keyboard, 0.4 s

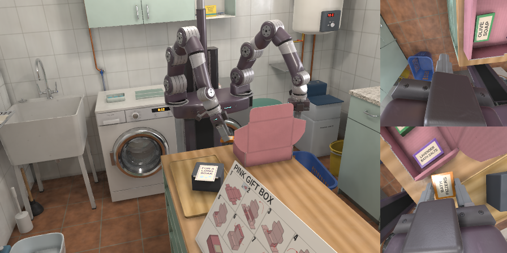R 135 615 1299, 39 91 -13, -19 -6 -98, 49. L 492 609 1397, 0 100 1, -99 0 12, 0. Base. Camera 746, -2 39 92, 100 6 0

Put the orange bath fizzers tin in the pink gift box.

R> d107 f1 w20 i2 q14 j1 x3 L> d1 s1
